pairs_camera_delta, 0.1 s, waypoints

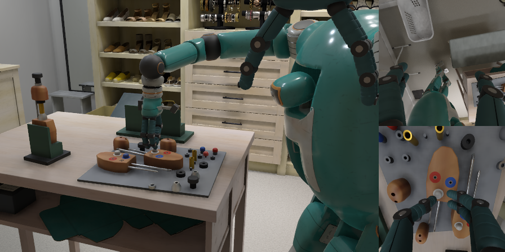R -111 51 1102, -1 95 31, -28 29 -91, 20, tips 0 -19 146, 12 17 146, -12 18 147. L 139 -51 431, 0 95 30, -85 -16 50, 126, tips 0 75 145, 12 -74 147, -12 -74 147. Base. Camera 466, 0 -95 -31

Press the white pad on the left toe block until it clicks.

R: position x=-2 y=+9 z=-8 rotation rx=+0.0 ry=+1.0 rz=+0.3 grip=+1 thumb thumb_x=+0 thumb_y=+0 thumb_z=+0 index index_x=+0 index_y=+1 index_z=+0 middle middle_x=+0 middle_y=+0 middle_z=+0 | L: position x=-1 y=+0 z=+1 rotation rx=+0.0 ry=+0.2 rz=+0.3 | base forward=+0 left=+1 turn_left=+0.0
